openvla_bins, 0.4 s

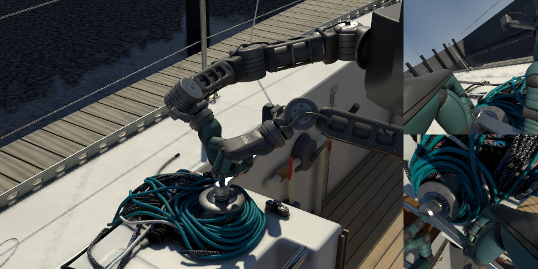R 100 66 1402, 80 31 -51, -3 88 48, 7, tips 15 37 123, 21 60 125, 4 58 124, -13 56 121. L 47 100 1324, -34 85 41, 88 14 45, 0, tips 21 -44 80, 18 -46 124, 6 -44 74, -10 -40 66. Base. Camera 1056, -2 -88 -47

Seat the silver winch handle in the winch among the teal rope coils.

128 128 128 128 128 128 0 128 128 128 128 128 128 128 128 128 128 128 128 128 132 131 128 128 128 0 128 128 128 128 128 128 128 128 128 128 128 128 128 128 128
